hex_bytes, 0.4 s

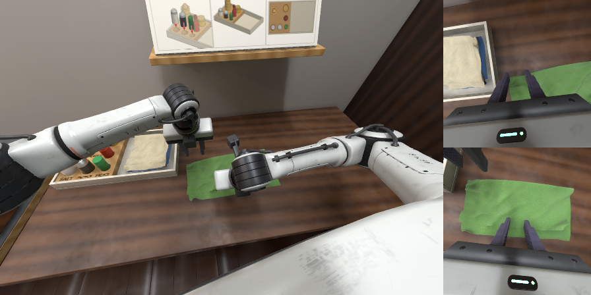R 39 485 270, -6 90 42, 99 -1 15, 39. L -97 441 368, -4 96 28, 99 0 15, 44. Base. Head -19 49. Camera 1305, 0 75 66, 100 0 0

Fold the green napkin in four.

7FD800819800800800BEF800800800800800800A8D800800800800800
